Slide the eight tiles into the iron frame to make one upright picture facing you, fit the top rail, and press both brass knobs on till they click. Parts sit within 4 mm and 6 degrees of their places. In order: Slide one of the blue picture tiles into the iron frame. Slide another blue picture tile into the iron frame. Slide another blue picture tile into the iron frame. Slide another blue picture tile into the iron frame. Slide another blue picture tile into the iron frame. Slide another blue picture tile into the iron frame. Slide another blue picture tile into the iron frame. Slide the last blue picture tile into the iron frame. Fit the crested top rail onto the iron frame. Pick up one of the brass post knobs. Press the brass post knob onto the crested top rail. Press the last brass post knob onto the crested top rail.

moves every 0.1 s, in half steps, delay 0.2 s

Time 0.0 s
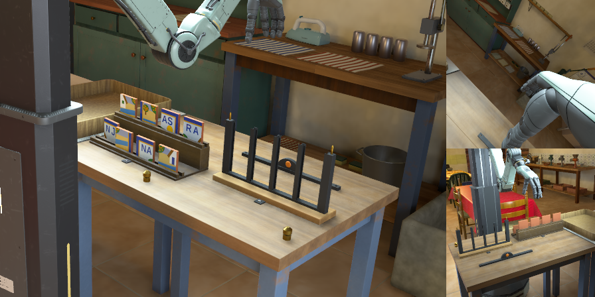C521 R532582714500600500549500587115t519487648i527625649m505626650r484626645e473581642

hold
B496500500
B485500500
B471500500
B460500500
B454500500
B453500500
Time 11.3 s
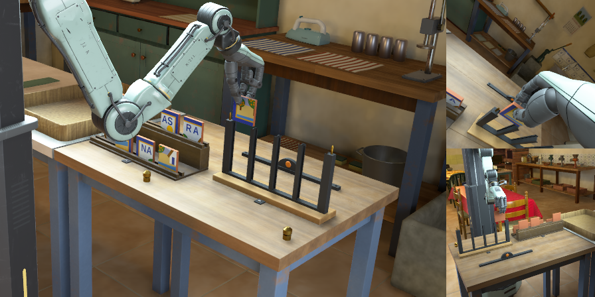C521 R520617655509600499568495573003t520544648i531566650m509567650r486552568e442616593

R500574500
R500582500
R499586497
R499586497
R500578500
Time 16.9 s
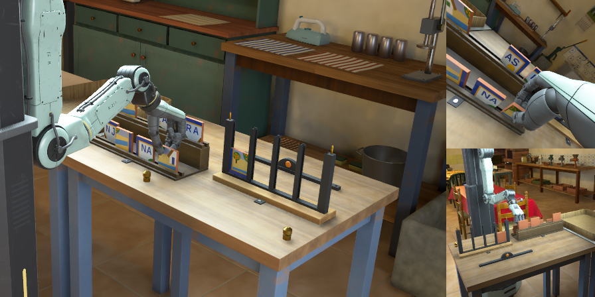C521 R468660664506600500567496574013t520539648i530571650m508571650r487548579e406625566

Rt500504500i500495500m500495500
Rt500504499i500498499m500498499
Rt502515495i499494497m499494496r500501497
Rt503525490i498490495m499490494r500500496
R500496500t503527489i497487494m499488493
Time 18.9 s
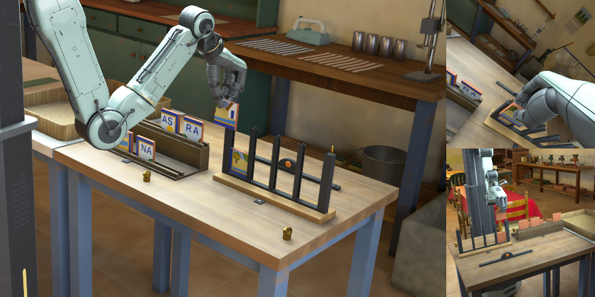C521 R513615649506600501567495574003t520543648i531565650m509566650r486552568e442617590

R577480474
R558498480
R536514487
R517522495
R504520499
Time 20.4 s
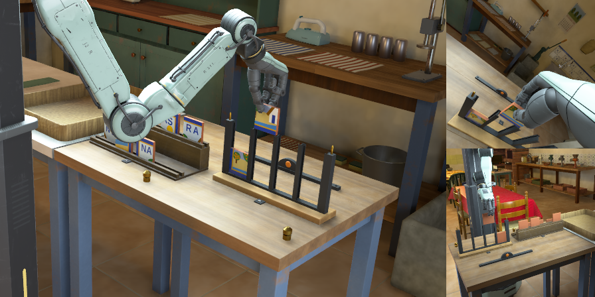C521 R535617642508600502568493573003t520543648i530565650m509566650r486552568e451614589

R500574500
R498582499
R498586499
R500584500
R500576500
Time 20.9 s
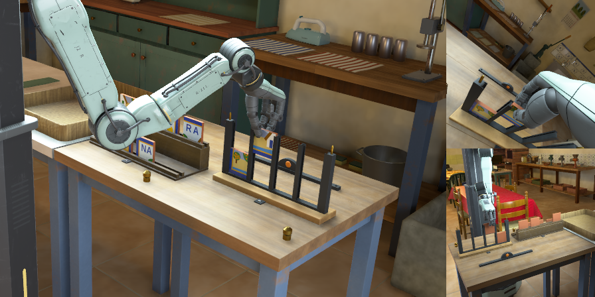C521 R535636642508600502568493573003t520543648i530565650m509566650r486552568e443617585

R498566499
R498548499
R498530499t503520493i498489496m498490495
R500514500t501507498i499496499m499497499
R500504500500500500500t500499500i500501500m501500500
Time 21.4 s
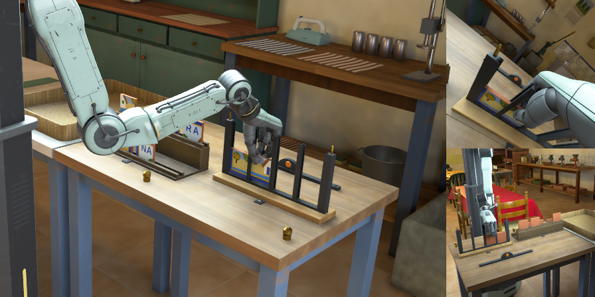C521 R535654642508600502568493573003t520543648i530565650m509566650r486552568e437620582

Rm501501500
Ri500501500
Rt500499500i500501500m500501500
Rt500497500i500503500m500503500
Rt500493500i500510500m500509500r500499503
Rt500491500i500510499m499511499r500499506
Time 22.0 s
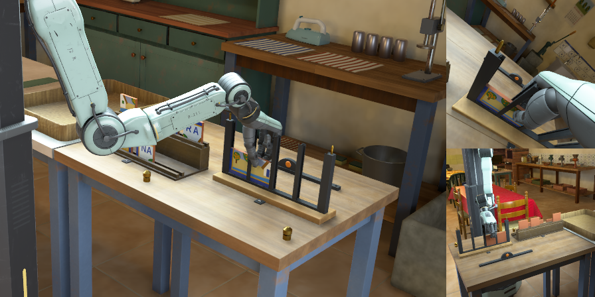C521 R535655642508600502568493573009t519540648i530568650m509568650r486552568e436620582

Rt500495500i500507500m499507500r500499506
Rt500499500r500499506
Rr501499505
Rr501498505
hold
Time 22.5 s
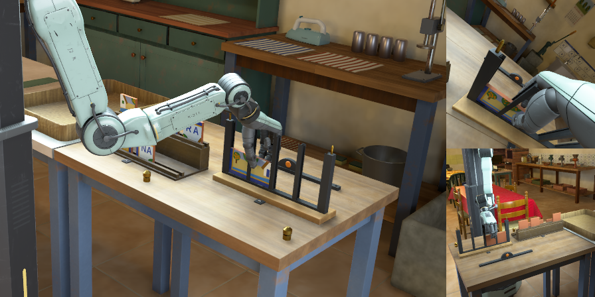C521 R535655642508600502568493573025t519534648i530578650m508578650r486550576e436620582

hold
R500474500
R500448500
R500420500
R500404500
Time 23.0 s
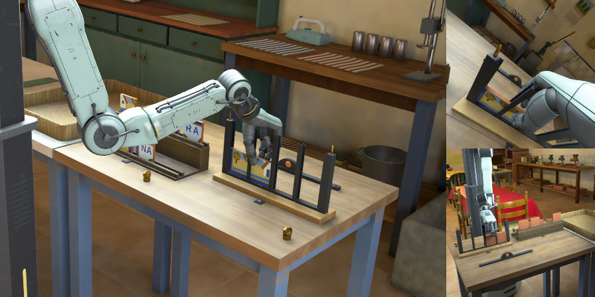C521 R535651642508600502568493573024t519534648i530577650m508578650r487548579e437620582

R500400500
R497410503
R481420517
R463432533
R442446549
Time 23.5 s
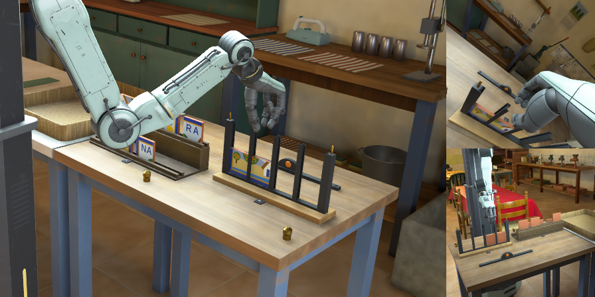C521 R533625643509600502568493573024t519534648i530577650m508578650r487548579e445616587

R427456561
R423468566
R421476567499498502500
R420482569
R420486569
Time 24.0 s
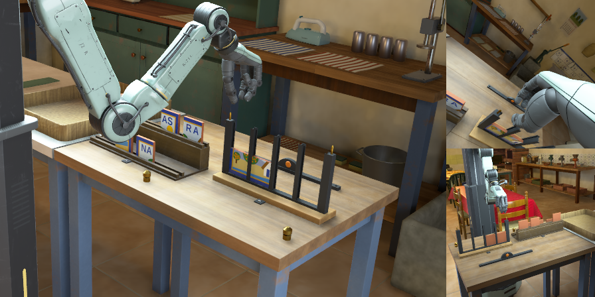C521 R516614658509600502568493573024t519534648i530577650m508578650r487548579e442616593

R418490568
R418492568499500502500
R418496568
R418498568
R418500568
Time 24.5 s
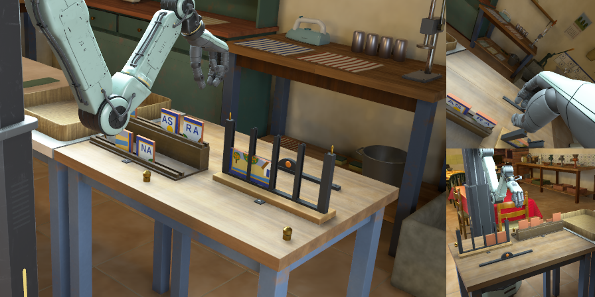C521 R493611677508600501568494573024t519534648i530577650m508578650r487548579e435616602

R418504568
R418508568499498502500
R418508568
R420510569
R420514569
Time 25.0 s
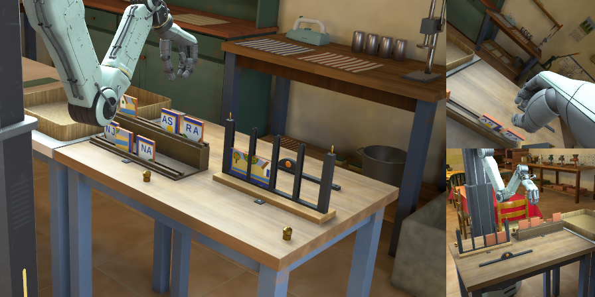C521 R470612697507600500568495573024t519534648i530577650m508578650r487548579e426614611

R418516568
R419520567
R421526567
R423530566
R427540561
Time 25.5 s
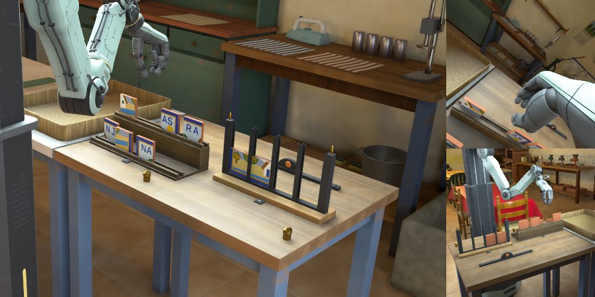C521 R448617716507600500568495573024t519534648i530577650m508578650r487548579e417611621

R434548555499498502500
R452552540
R470552525
R488542510
R497528501
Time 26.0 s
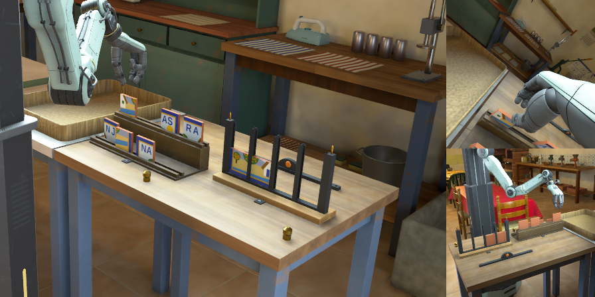C521 R430629731507600499567496574024t519534648i530577650m508578650r487548579e409607627

R501514498
hold
hold
R502518501t500501500i501497500m500498500
R502536501t500504500i501494500m500495500
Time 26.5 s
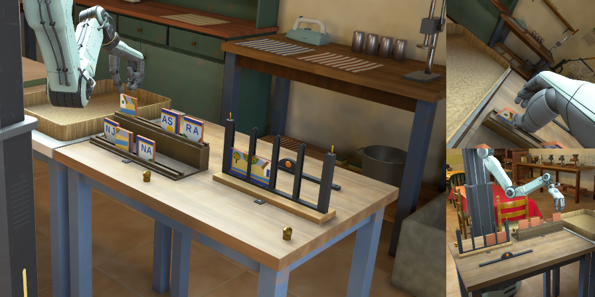C521 R429634731506600500567496574024t519534648i530577650m508578650r487548579e408608626

R503540499i500494499m500495500
R501532498t500504500i500493499m500495500
R500518500t500503500i500494500m500495500
Rt500503500m500495500
R500500500t500504500i500495500m500495500
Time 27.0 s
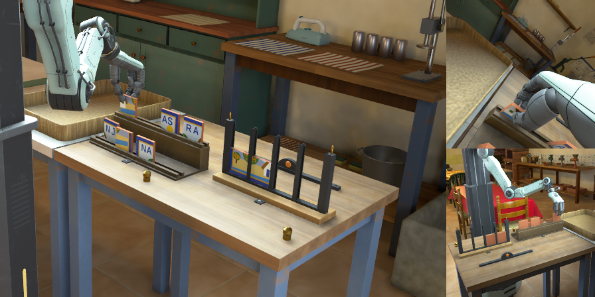C521 R430643731506600499567496574013t520538648i531570650m508572650r487548579e408610623

Rt500504500i500494500m500495500
Rt500499500i500499500m500494500
Rt500505499i499497499m499498499
Rt501516495i498493497m499494497r500501498
Rt503527490i497488495m499491494r500500496
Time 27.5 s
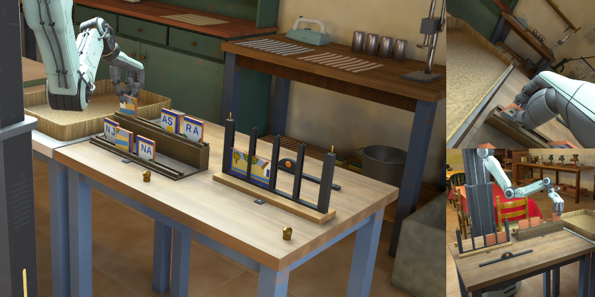C521 R430643731506600500567496574006t519539649i531565650m508565651r487548579e408610623

R500496500t503528489i497487494m499488493
R501476498t503528489i496485494m499487493r500500497
R506452496r500500497
R521434482r500500497
R539424467r500500497
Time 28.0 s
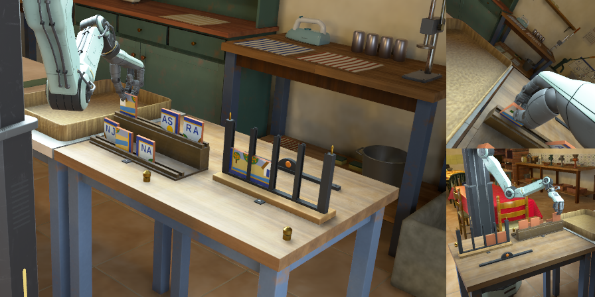C521 R430638731506600500567496574003t519543648i530564650m509565650r487549574e409609624

R555430454500500500500r500501497
R566438445
R573448439r500501497
R575454438
R576460436
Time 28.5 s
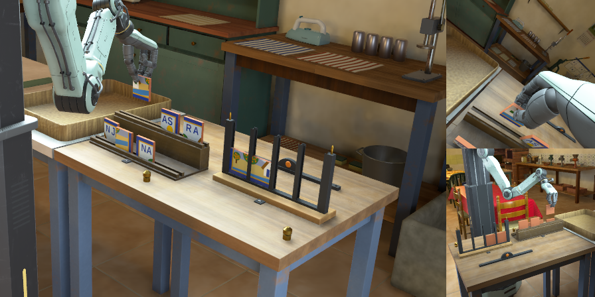C521 R445620718506600501567495574003t519543648i530564650m509565650r487550570e415611621

R577462434r499502498
R579466433
R579468433
R579470435
R579472435
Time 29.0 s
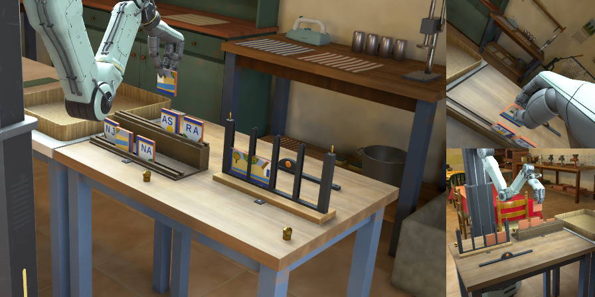C521 R467610700506600501567495574003t519543648i530564650m509565650r486552567e425613615

R579474435
R579476433
R579478433
R579480433
R582484432
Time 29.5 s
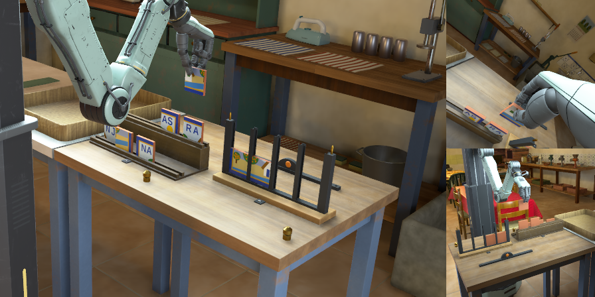C521 R486604683506600501567495574003t519543648i530564650m509565650r486552567e434613611

R580486431
R580486431
R582488432
R581492433
R579494433
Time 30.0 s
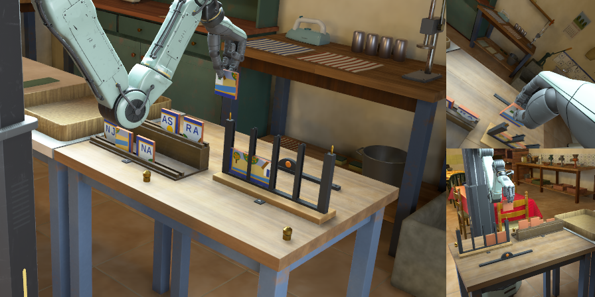C521 R509600664506600500567496574003t519543648i530564650m509565650r486552567e446611604

R580498431
R580500431
R580508431
R579514433
R573524439
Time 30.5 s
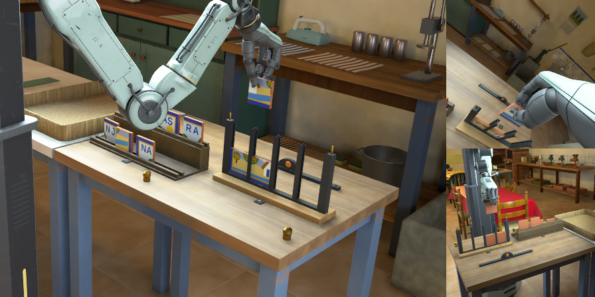C521 R531600644506600500567496574003t519543648i530564650m509565650r486552567e458608595

R564532444
R546540459
R528544474
R512538490
R503524499
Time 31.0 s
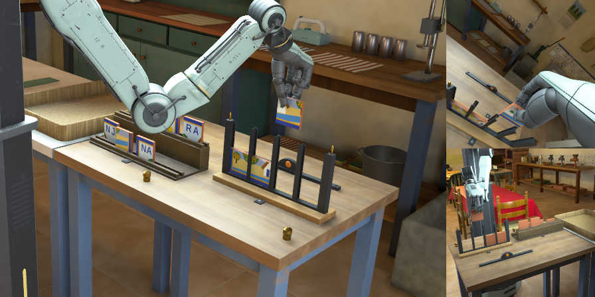C521 R549609630506600500567496574003t519543648i530564650m509565650r486552567e465606586

R498512499
hold
hold
R499498502
hold
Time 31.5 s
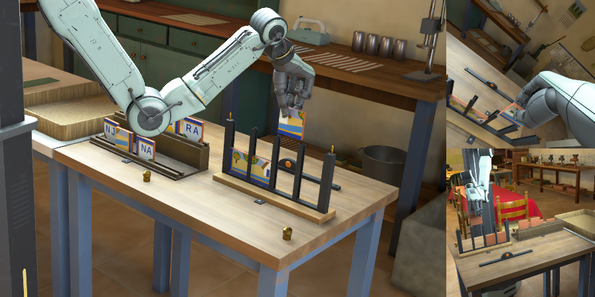C521 R550613629506600500567496574003t519543648i530564650m509565650r486552567e462608585

hold
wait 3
R499504502500502500500
R501510503
R499516502502502501500
R500524500
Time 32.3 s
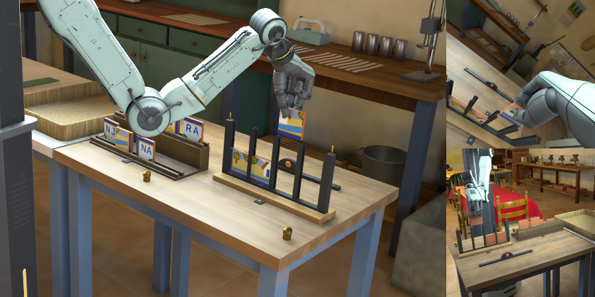C521 R550614629506600500568496573003t519543648i530564650m509565650r486552567e462608585

R500542500
R498560499
R498574499
R498584499
R500586500
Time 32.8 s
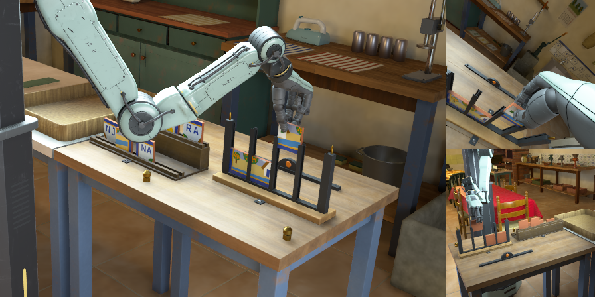C521 R550626629506600501568495573003t519543648i530564650m509565650r486552567e458611584

R500584500
R498576499
R498566499
R498546499
R500528500t503521493i498490496m499490495
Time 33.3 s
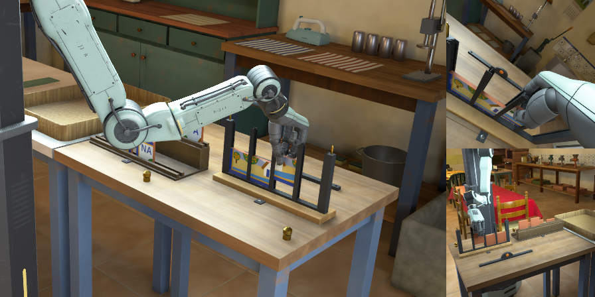C521 R550651629506600501568496573003t519543648i530564650m509565650r486552567e449616581

R500512500t501507498i500496499m499497499
R499504502t500499500i500501500m500501500
hold
Ri499501500
Rt500500499m500501500
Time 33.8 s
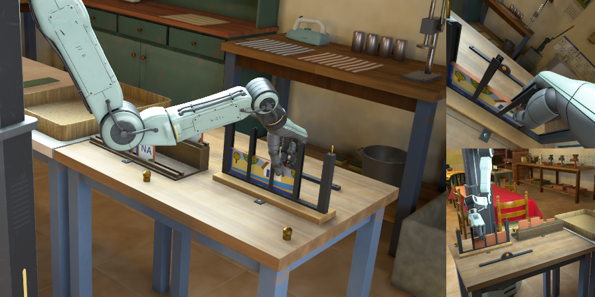C521 R550655629506600501568495573007t519540649i530566651m509567650r486552567e448616581

Rt500498500i500503500m500503500
Rt500494500i500508499m500509499r500499504
Rt501491500i500512499m500510499r501497507
Rt501494500i501509500m500507500r501497508
Rt500498500r500498507
Rt500502500r500500505
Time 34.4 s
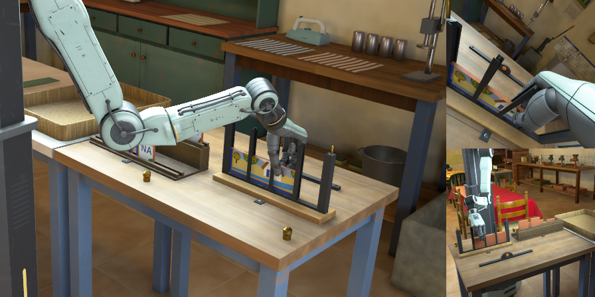C521 R550655629506600501568495573020t519535648i530573650m509575649r486550571e448616581

Rr500500504
hold
hold
hold
R500476500
R500448500
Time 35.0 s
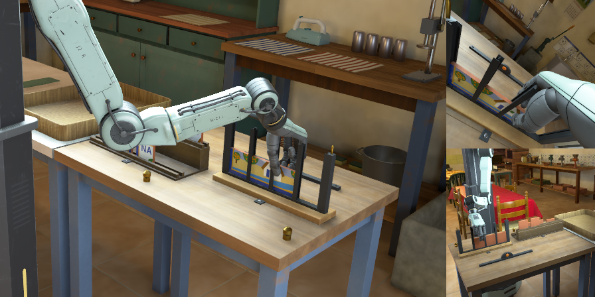C521 R550655629506600501568495573024t520534648i531578650m509577650r487548579e448616581

R500420500
R500402500
R500402500
R495412502
R478426513
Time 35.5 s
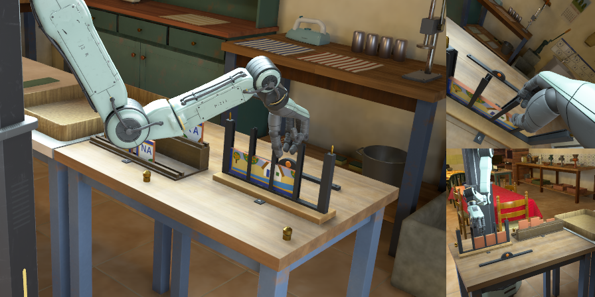C521 R550639629507600501568495573024t520534648i531578650m509577650r487548580e452614582

R457440525
R434456536
R417468547
R409480552
R407490554
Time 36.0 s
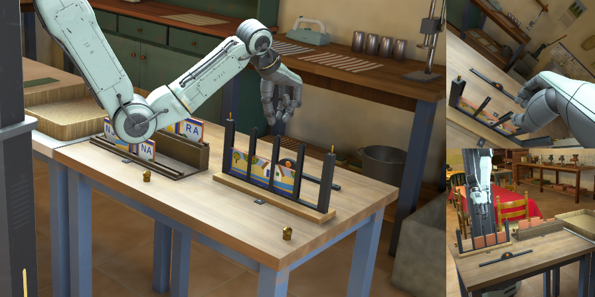C521 R541620634507600501568495573024t519534648i531578650m509577650r487548580e453613585

R407496552
R407498552499498502500
R407504554
R407508554
R407510552
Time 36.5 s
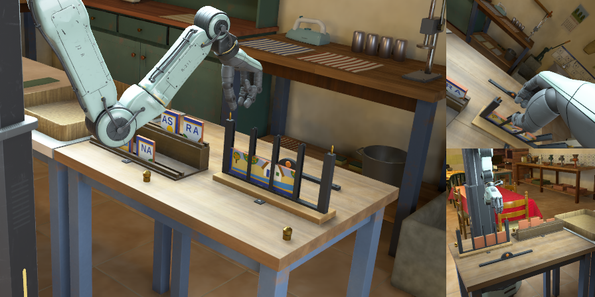C521 R515617649507600501568495573024t519534648i531578650m509577650r487548580e440618589

R407512552
R407514552
R409516552
R409520552
R410522551500498500500
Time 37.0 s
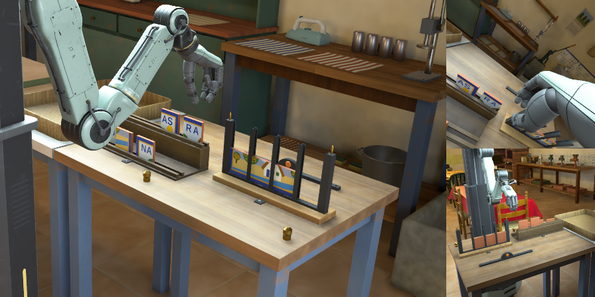C521 R486620665506600500568495573024t519534648i531578650m509577650r487548580e424621590

R410524551
R410526551
R410530551
R412534549
R413538548
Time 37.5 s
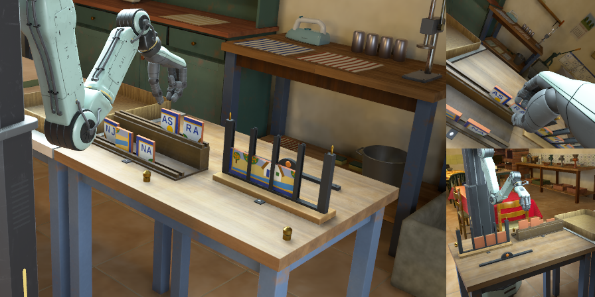C521 R464626678507600500568495573024t519534648i531578650m509577650r487548580e416622590

R415542548
R420550546
R428556540
R447558530
R468556518
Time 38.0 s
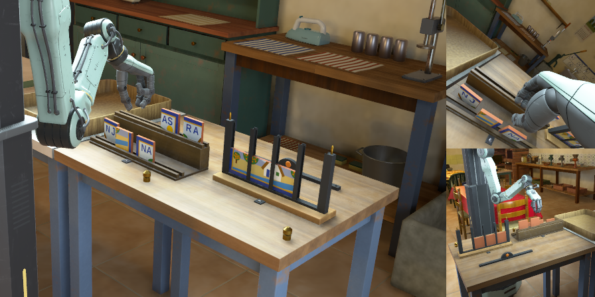C521 R438639693507600500568495574024t519534648i531578650m509577650r487548580e409622592

R485544507
R495528502
R500512500
hold
R500500500
